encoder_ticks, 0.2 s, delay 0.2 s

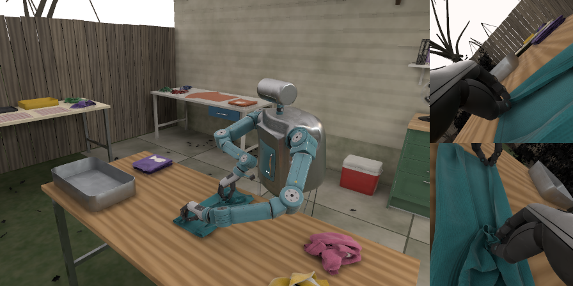R joints 82 -12 -98 93 37 -100 110, 412 128 829, 0 0 -100, 100 -10 0, 0, tips 16 40 123, 22 56 124, 4 54 124. L joints 49 45 -43 68 129 -38 -81, 637 254 828, 39 -44 -81, -53 61 -59, 0, tips 15 -42 123, 21 -55 124, 4 -55 123. Torso joints 246. Base. Camera 800 1304 1576, -25 -91 -34, -97 25 2
2980,1913,933,3101,2472,907,3294,0,16,40,123,22,56,124,4,54,124,2608,2558,1554,2816,3519,1613,1123,0,15,-42,123,21,-55,124,4,-55,123,246,0,0,2048

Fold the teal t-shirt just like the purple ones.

2970,1914,936,3098,2461,905,3289,0,16,41,122,21,54,124,4,57,124,2609,2567,1549,2824,3517,1613,1135,0,15,-42,123,21,-53,124,4,-57,124,246,0,0,2048
